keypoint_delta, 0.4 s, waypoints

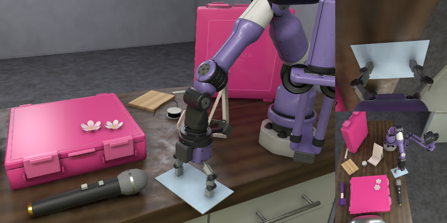R 58 432 536, 0 100 0, 65 0 -76, 82. Camera 435, 0 42 91, 100 0 0

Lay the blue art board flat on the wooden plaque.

R496501476533500515468500487
